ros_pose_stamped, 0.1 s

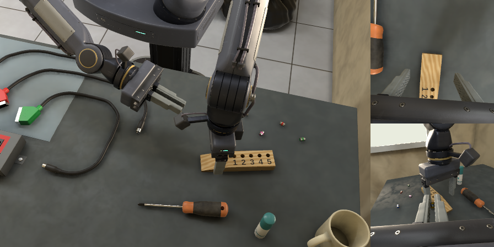R 476 330 134, 3 98 -21, 100 -3 0, 8. L 506 443 53, 0 0 -100, -89 -45 0, 84. Camera 924 528 779, -52 -21 -83, -41 91 3
right_pose: {position: {x: 0.4762, y: 0.3298, z: 0.1337}, orientation: {x: -0.559, y: -0.542, z: -0.453, w: 0.436}}
right_gripper: {position: 0.0083}
left_pose: {position: {x: 0.5060, y: 0.4435, z: 0.0530}, orientation: {x: 0.852, y: -0.523, z: -0.001, w: 0.002}}
left_gripper: {position: 0.0842}

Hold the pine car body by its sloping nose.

right_pose: {position: {x: 0.4762, y: 0.3299, z: 0.1337}, orientation: {x: -0.558, y: -0.542, z: -0.453, w: 0.436}}
right_gripper: {position: 0.0000}
left_pose: {position: {x: 0.5060, y: 0.4437, z: 0.0519}, orientation: {x: 0.852, y: -0.523, z: -0.002, w: 0.002}}
